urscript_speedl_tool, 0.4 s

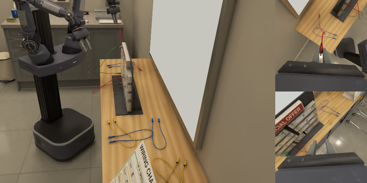R -295 573 1464, 48 81 -34, -58 0 -81, 30. L -173 591 2202, 22 94 -28, -79 1 -61, 11. Base. Camera 950, 2 51 86, 100 -4 0

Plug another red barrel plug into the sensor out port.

speedl(in_tool([0.000, 0.000, -0.001, 0.00, 0.00, 0.00]), a=5) # right
rq_move(185) # right
speedl(in_tool([-0.109, 0.016, -0.089, 0.03, -0.04, -0.09]), a=5) # left
rq_move(255) # left
set_base([0.000, 0.000, 0.000])
